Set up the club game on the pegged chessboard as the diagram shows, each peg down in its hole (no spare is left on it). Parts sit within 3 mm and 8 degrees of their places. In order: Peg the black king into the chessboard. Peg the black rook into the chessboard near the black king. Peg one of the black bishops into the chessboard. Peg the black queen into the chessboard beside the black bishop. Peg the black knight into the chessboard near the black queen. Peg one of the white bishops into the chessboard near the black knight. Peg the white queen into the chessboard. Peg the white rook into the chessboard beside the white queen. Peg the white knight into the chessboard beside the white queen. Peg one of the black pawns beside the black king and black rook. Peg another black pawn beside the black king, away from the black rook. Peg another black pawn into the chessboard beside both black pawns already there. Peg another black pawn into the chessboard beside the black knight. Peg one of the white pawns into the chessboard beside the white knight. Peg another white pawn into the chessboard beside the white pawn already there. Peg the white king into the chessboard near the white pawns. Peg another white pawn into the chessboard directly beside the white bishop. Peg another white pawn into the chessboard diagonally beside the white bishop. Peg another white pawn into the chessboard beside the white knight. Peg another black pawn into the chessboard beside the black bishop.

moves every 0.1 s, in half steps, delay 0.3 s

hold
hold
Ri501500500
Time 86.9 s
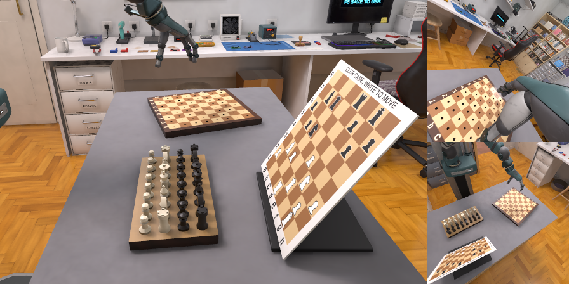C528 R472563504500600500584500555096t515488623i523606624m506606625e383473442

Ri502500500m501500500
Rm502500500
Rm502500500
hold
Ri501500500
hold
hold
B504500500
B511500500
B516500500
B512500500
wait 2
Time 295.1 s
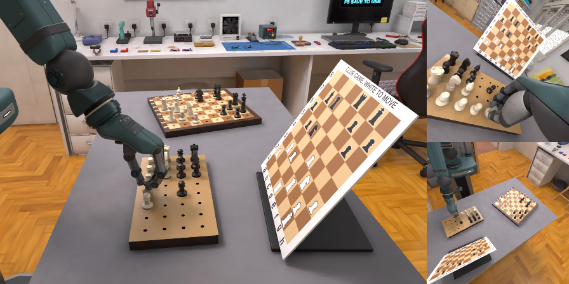C528 R468590385500600500596500471006t515536624i524556625m506557625e387469405

R505442585501480502500
R505462603500476500500
R508478613500474500500
R508490617501474502500
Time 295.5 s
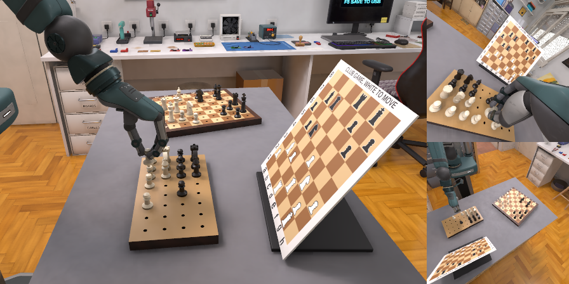C528 R468576394500600500598500478006t515536624i524556625m506557625e378464409

R508496620500474500500
R506500621502474499500
R506500621502474499500
R506500621500474500500
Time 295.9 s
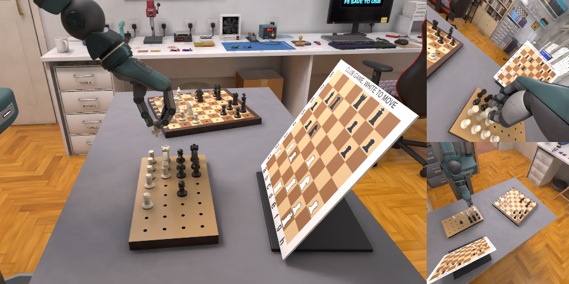C528 R469572416500600500600500497006t515536624i524556625m506557625e373462415

R506502621501474502500
R506502621500474500500
R506502621502476499500
R505502623502478499500
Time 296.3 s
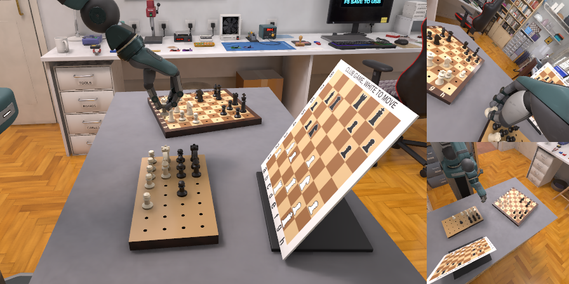C528 R471572437500600500599500514006t515536624i524556625m506557625e375463420

R505502623503478500500
R505502620500478500500
R505502620502478499500
R503504621502480499500
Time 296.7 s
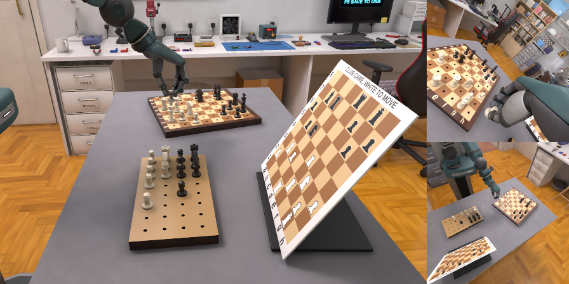C528 R472572462500600500595500532006t515536624i524556625m506557625e380465427

R505510620502480499500
R504518615500482500500
R504534611500484500500
R501548598502486499500
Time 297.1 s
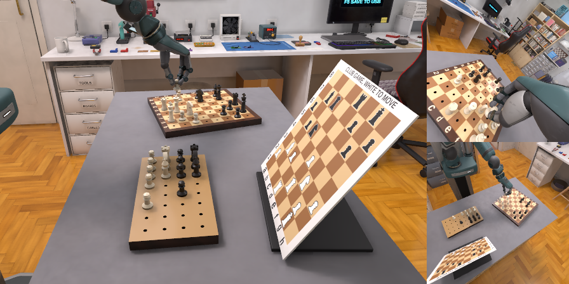C528 R474572489500600500588500548006t515536624i524556625m506557625e386470436

R502558568502492499500
R501560536502496499500
R499548516
R498534504
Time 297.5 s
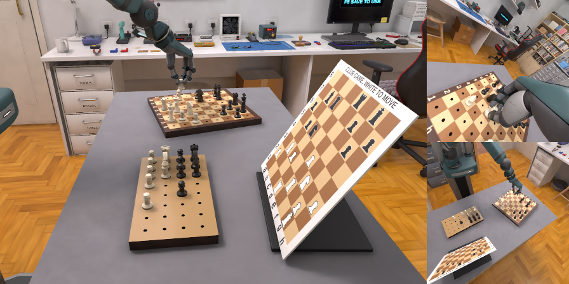C528 R475580510500600499582501558006t515536624i524556625m506557625e393478447

R498518501
hold
hold
hold
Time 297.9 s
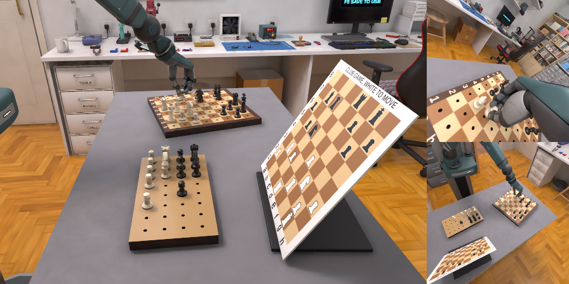C528 R475590513500600500581500559006t515536624i524556625m506557625e397483452

R498500497
R496502495
R498506497
R499510498
R499512498
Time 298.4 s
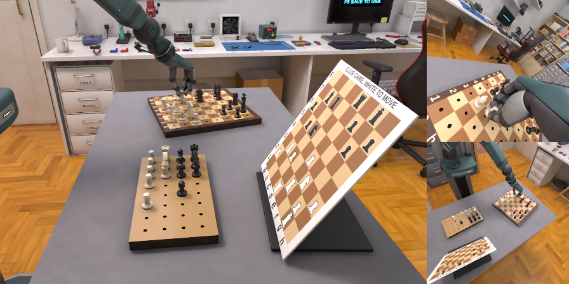C528 R475590513500600500581500559006t515536624i524556625m506557625e397484452

R500510500
hold
R500504500
hold
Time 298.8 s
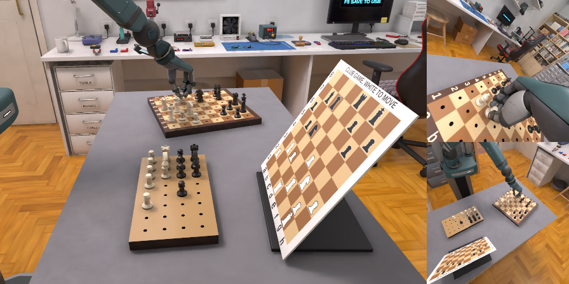C528 R475592513500600500581500559006t515536624i524556625m506557625e398484452

hold
R499506498t500506499m500498500
R497510500t501510497i499496499m500496499
R497514500i499495499
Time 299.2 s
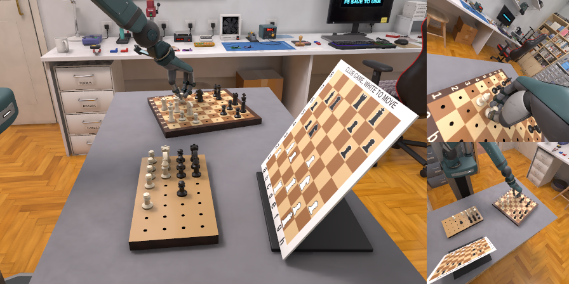C528 R475592513500600500581500559006t515536624i524556625m506557625e398484452

R500512500t501510496
R500508500
hold
hold
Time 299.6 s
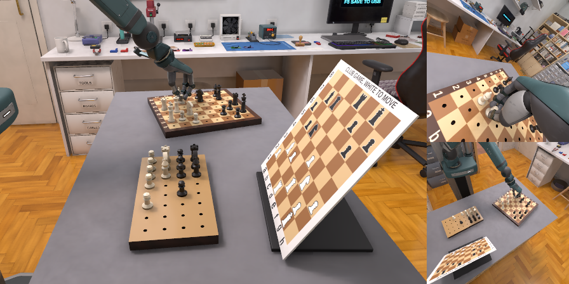C528 R474593513500600500581500559004t515537624i524556626m507556625e398485453

R499504498
R499502498t501507498i499497499
Rt500502500i500499500m500499500
Rt500499500i500501500m500501500
Rt500497500i500503500m500503500
Rt500496500i500505500m500505500
hold
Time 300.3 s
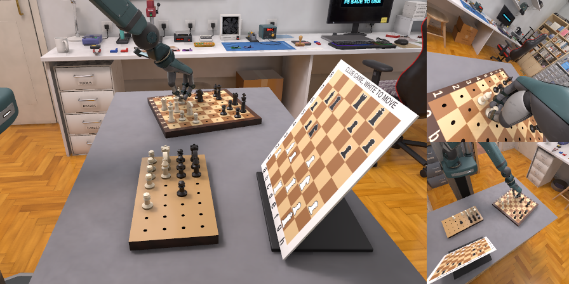C528 R474594513500600500581499559005t515536624i524556626m507556625e398485453

Rt500499500i500502500
R500498500i500502500m500502500
Rt500499500m500501500
R500494500
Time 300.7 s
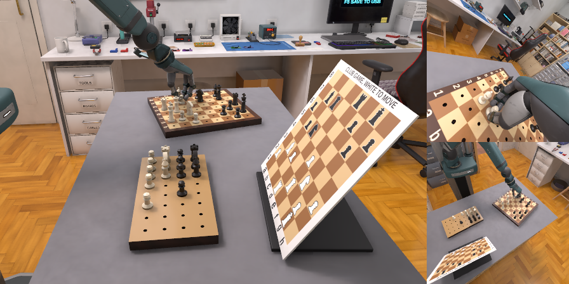C528 R474594513500600500581500559013t515532624i524560626m507561625e398485453

R500488500
R500474500i500500499
R500458497
R499440478500502500500
R496432454500506500500
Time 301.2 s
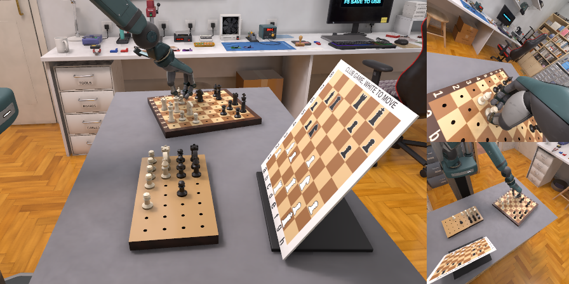C528 R474593513500600500581500559016t515532624i524562626m507562625e398484452

R495440422500512500500t500504499i499498500m500498499
R495460400500516500500t500501500i500498500m500499500
R495478390498518501500t500503500i500499500m500498500
R494488386498518501500t501506499i500498499m500497499
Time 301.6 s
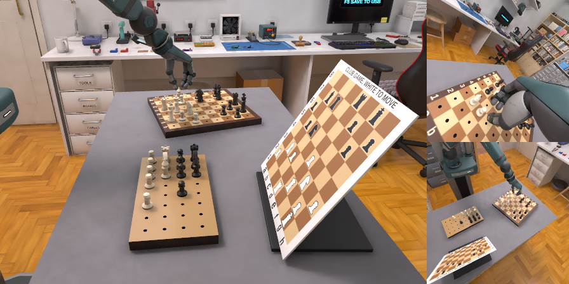C528 R474581508500600500582500557016t515531624i524562625m507562625e393478447

R495494383498520501500t500501500i500499500m500499500
R495498380498522501500t500498501i500501501m500501501
R495500380498522501500i500501501m500502501
R496502382500522500500m500501500
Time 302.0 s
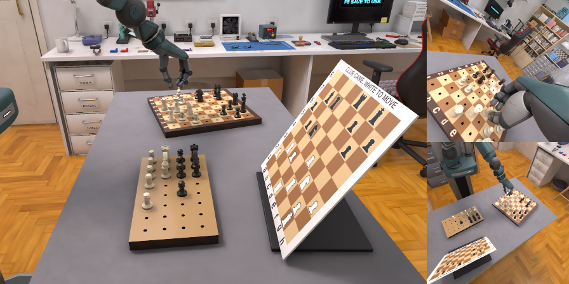C528 R472575486500600500589500546010t515535624i524560625m507560625e386470436

R496502382500524500500
R497500379498524501500
R495500377498524501500
R495500377498526501500
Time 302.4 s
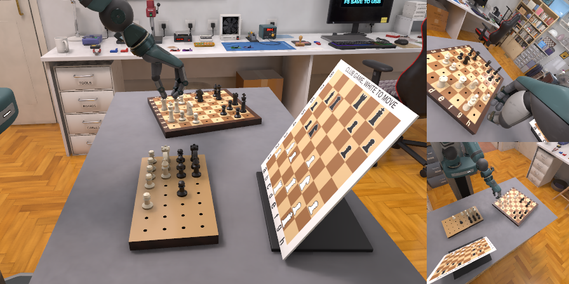C528 R471575462500600501595500531012t515533625i524561626m507561625e381466427

R495500377500526500500
R495500377499526498500
R494502379497526500500
R494504379498526501500
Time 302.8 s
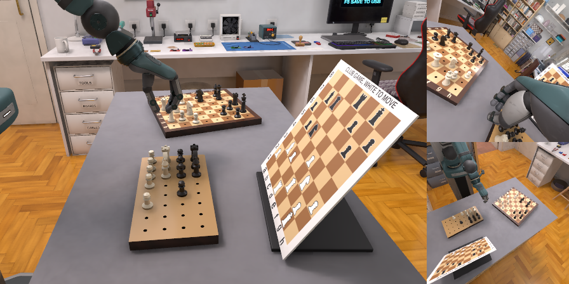C528 R469575438500600501599500513012t515533625i524561626m507561625e376463420

R495510380498528501500
R496516385500526500500
R495522405498520501500
R497526431498514501500
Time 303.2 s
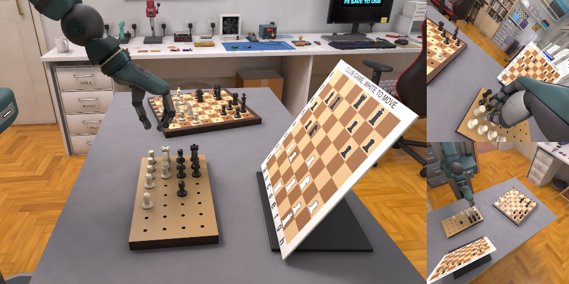C528 R468575414500600500600500494012t515533625i524561626m507561625e374463415

R498530460499508498500
R499528481499504498500
R500518493
hold
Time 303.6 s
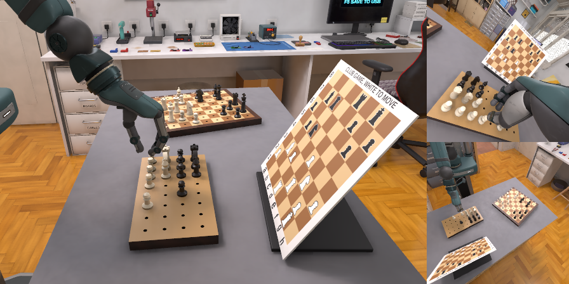C528 R467580395500600500598501479012t515533625i524561626m507561625e378464410

hold
hold
R500514500
R498530501
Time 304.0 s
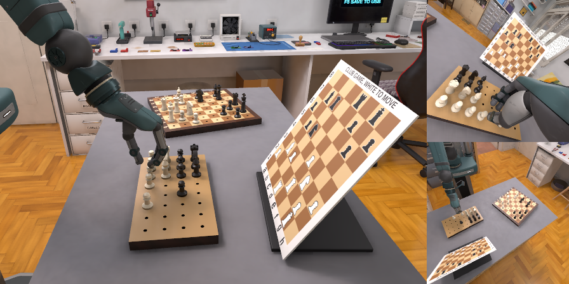C528 R467584393500600500597500477012t515533625i524561626m507561625e381465409

R500536503
R501534502
R500528500500500500500
R500522500
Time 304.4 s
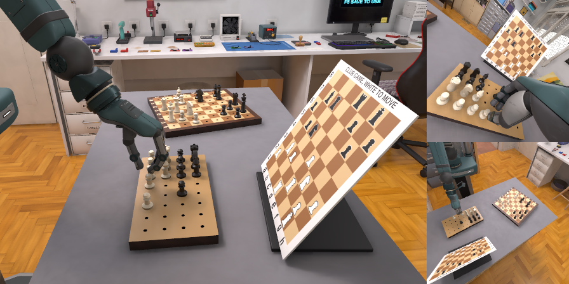C528 R466588393500600500597500477012t515533625i524561626m507561625e383466408

R500512500
hold
hold
Rt500506500i500495500m500495500
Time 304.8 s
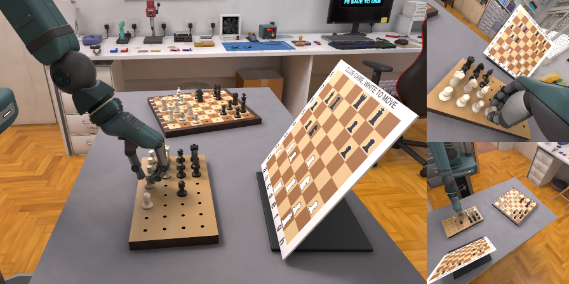C528 R467593393500600500597500477012t515533625i524561626m507561625e388469407

hold
Rt500506500i500494500m500495500
Rt500503499i500498499m500499500
Rt500506498i499497499m500498499
hold
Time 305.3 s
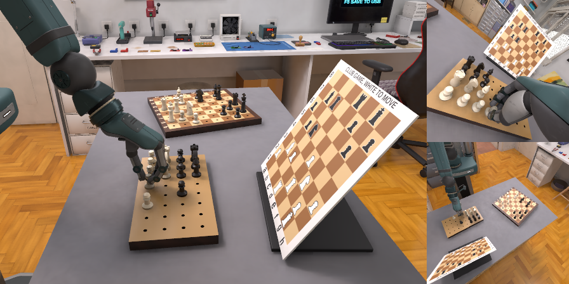C528 R467593393500600500597500477007t515536625i524558626m507557626e388469407

hold
R500490500
R500476500
R500462503
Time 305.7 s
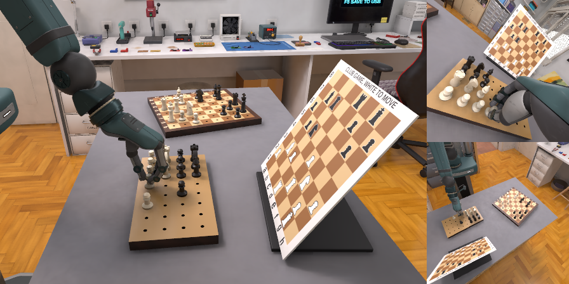C528 R467593393500600500597500477006t515537625i524558626m507557626e388469407

R499452508500498500500
R498438528500492500500
R499432553500488500500
R497440578500482500500
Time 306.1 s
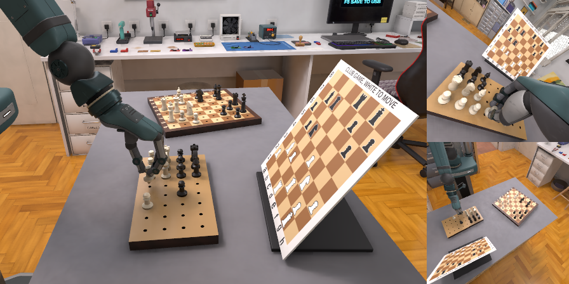C528 R467588393500600500597500477006t515537625i524558626m507557626e384467408

R496458597500478500500
R496476607501474502500
R496486611501474502500
R496492614500474500500
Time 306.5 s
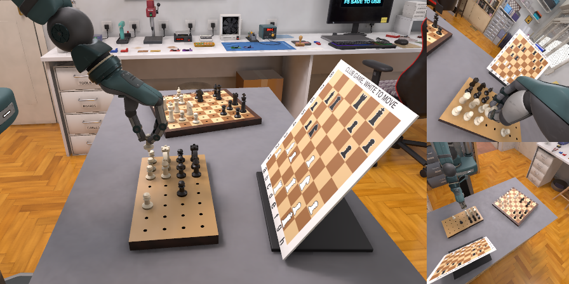C528 R466575405501600500599499488006t515537625i524558626m507557626e374462413

R495498617502474499500
R497500618502474499500
R497502618501474502500
R495502617501474502500
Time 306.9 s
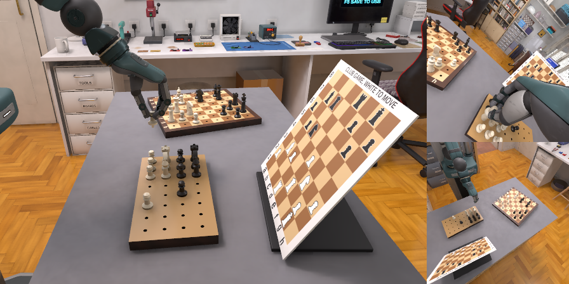C528 R465572428500600499600500507006t515537625i524558626m507557626e370461417

R494502618502474499500
R493502616502474499500
R493500616500476500500
R493502616501478502500
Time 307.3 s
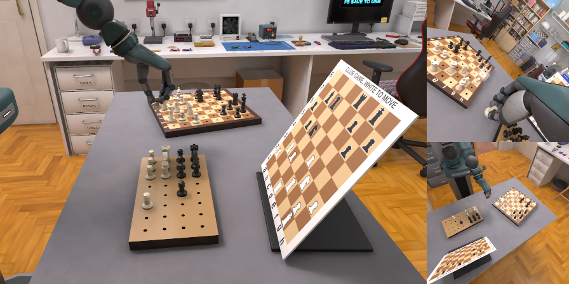C528 R465572451500600500597500526006t515537625i524558626m507557626e372462422

R494502618503478500500t501505498
R494502618502478499500
R493502616500478500500
R491504615500480500500
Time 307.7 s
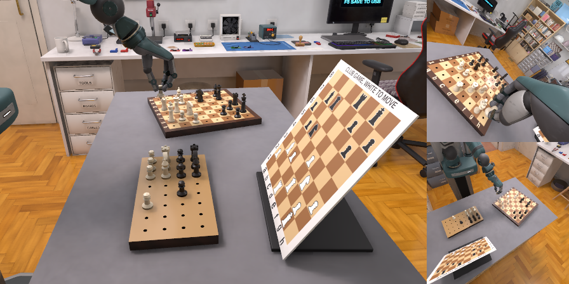C528 R464572474500600500591501542006t515537625i524558626m507557626e376464429

R491506615502482499500
R493512613502482499500
R494520611502484499500
R492536602500486500500
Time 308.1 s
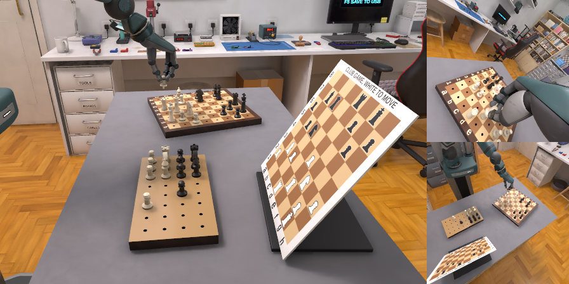C528 R463572498500600499583501556005t515537624i524558626m507557626e381468437

R493548589500488500500
R496556560502492499500
R498556531502496499500
R497546512
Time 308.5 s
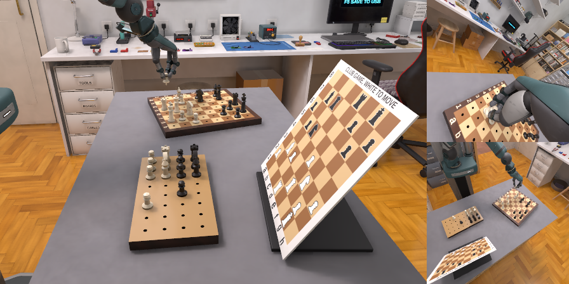C528 R462576518499600500576501565005t515537624i524558626m507557626e386475449

R498532504
R499518498
hold
hold
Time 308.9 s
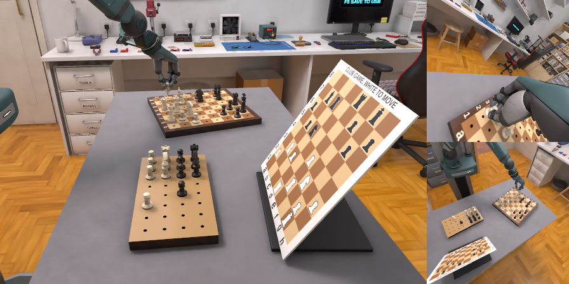C528 R461587526500600500574501568005t515537624i524558626m507557626e391482456

hold
R500500500
R500502500
R502506499
R502510499
R500510500
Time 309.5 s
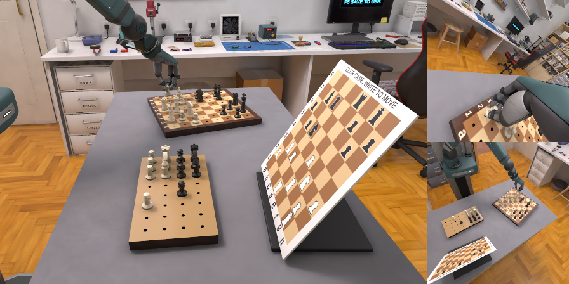C528 R461590526500600500574500568005t515537624i524558626m507557626e392483457

R500510500
hold
hold
hold
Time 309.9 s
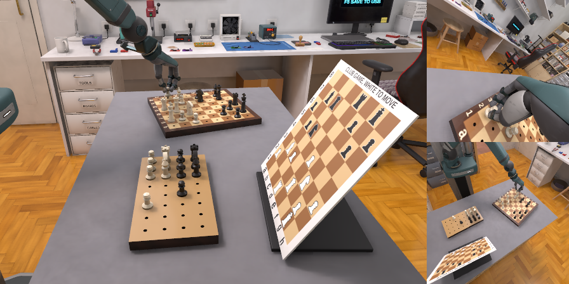C528 R462591526500600500574500568005t515537624i524558626m507557626e392483457

R496508498t501507498i499495498m499496498
R495514496t501510497i499493497m499495497
R496514498
R496514498t501511497
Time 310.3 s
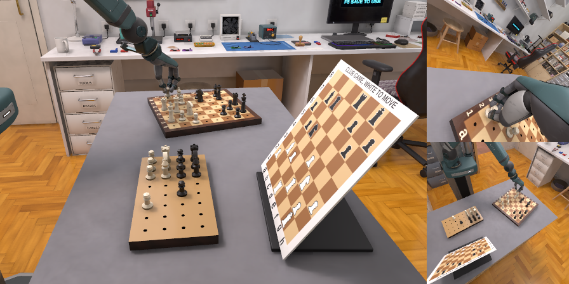C528 R462592526500600500574500568005t515537624i524558626m507557625e393484457

hold
R499506498
hold
hold
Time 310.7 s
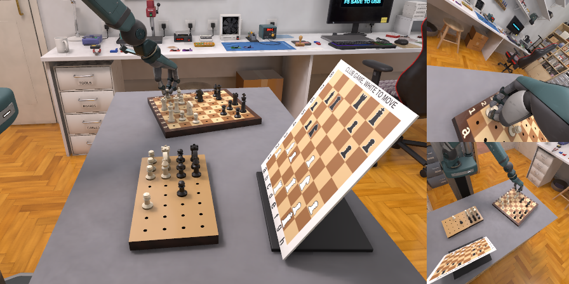C528 R461593526500600500574500568003t515537624i524556625m506555624e393484458

R500504500
R500502500t501508498i499496499m500498499
Rt500503500i500499500m500499500
Rt500499500i500501500m500501500
Rt500497500i500503500m500503500
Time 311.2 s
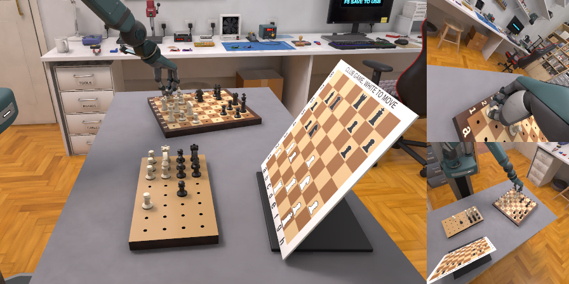C528 R461594526500600500574500568003t515538624i524556625m506556624e393484458

Rt500495500i500505500m500505500
Rt500496500
Rm500503500
Rm500501500
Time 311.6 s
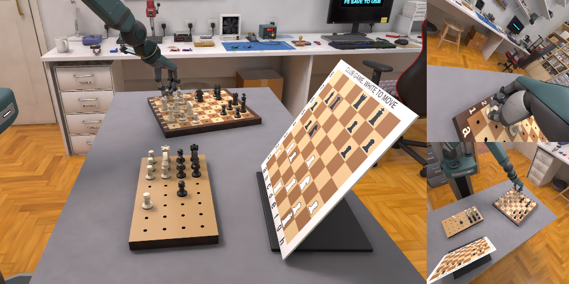C528 R461594526500600500574500568008t515535625i525558625m506558624e393484458

Ri499500500
Ri499500500m500501501
R500498500
R500494500
R502488499
R502476499
R500462497
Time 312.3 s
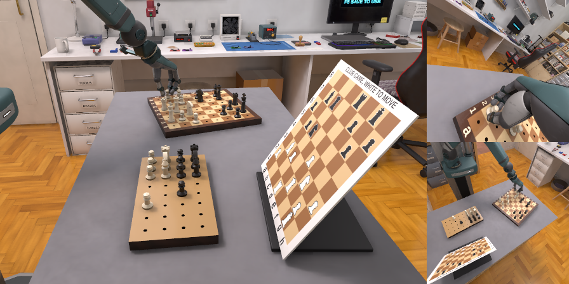C528 R461594526500600500574500568015t515532625i524562626m506562625e393484458

R502442482500502500500
R502432459500506500500t500501500i500499500m501498500
R504440430500510500500
R505458408500514500500m500499500
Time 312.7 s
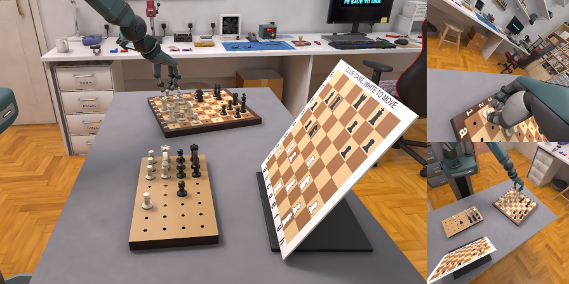C528 R461589525500600500574500568015t515532625i524562626m506562625e391482456

R506476395500516500500
R506486389500518500500
R507494387498520501500
R509498385498520501500
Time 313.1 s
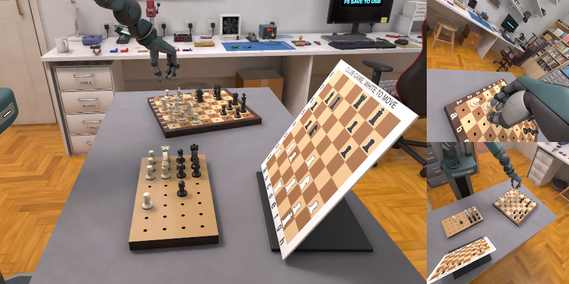C528 R462577512500600500578500562013t515533625i524561626m507561625e385473446

R510500387498520501500
R510500387500522500500
R509500385500522500500
R507500384498522501500
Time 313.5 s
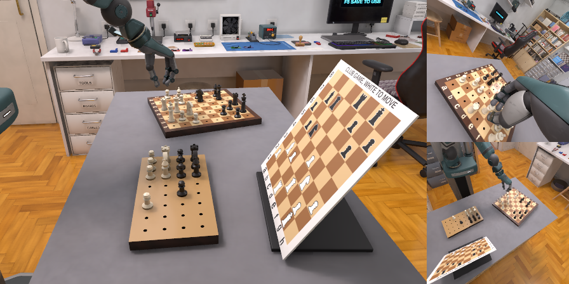C528 R462575489500600501586500551013t515533625i524561626m506561625e380467436

R507500384498524501500
R509502385498524501500
R510502384500526500500
R509500383500526500500
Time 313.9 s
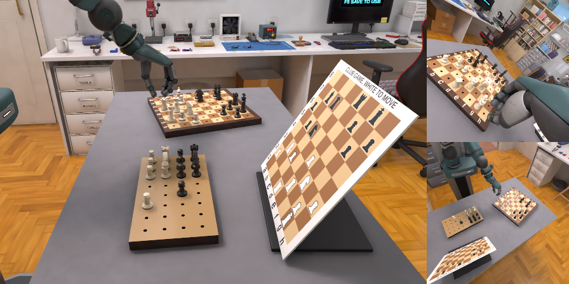C528 R463575469500600501593499538013t515533625i524561626m506561625e376464427

R509500383497526500500
R507500384498526501500
R509500383498526501500
R508500381499526498500
